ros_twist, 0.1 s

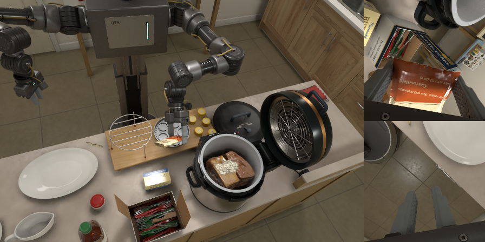R 369 -422 351, 0 0 -100, 89 -46 0, 22. L 649 113 319, 77 -7 -63, 60 41 68, 79. Base. Camera 1152 -90 1245, -52 21 -82, 24 97 10

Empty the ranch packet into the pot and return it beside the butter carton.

right_twist: {linear: {x: 0.000, y: 0.000, z: 0.000}, angular: {x: 0.00, y: 0.00, z: 0.00}}
right_gripper: {position: 0.022}
left_twist: {linear: {x: -0.050, y: -0.150, z: -0.189}, angular: {x: -0.50, y: 0.96, z: 0.59}}
left_gripper: {position: 0.075}
cmd_vel: {linear: {x: 0.000, y: 0.000}, angular: {z: 0.00}}
